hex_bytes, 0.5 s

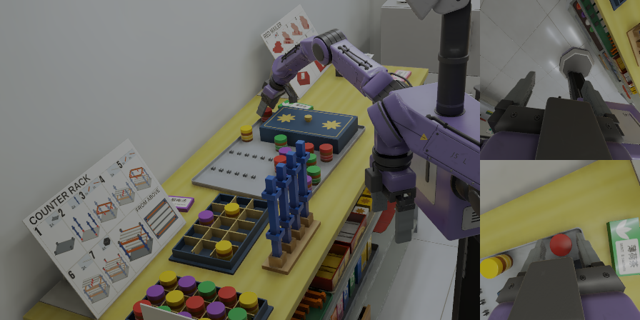R -5 978 2096, -39 87 31, 62 0 78, 63. L 210 688 935, 0 100 0, -21 0 98, 94. Base. Camera 1035, -5 49 87, 99 11 0

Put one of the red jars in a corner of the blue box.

80280080A800800800C29800800800800800800000800800800
